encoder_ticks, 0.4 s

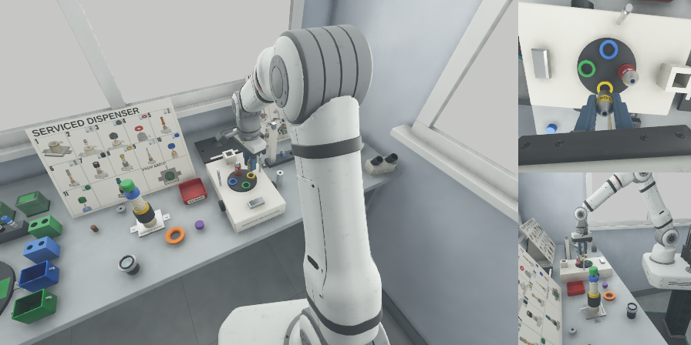R joints -12 26 103 0 51 -108, 571 106 976, 0 -1 -100, 87 50 -1, 22. Torso joints 493. Base. Camera 4 141 1525, 69 -8 -72, -11 -99 0
1912,2349,3216,2043,2630,822,22,493,0,0,2048

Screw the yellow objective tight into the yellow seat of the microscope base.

1912,2370,3230,2043,2595,823,0,493,0,0,2048
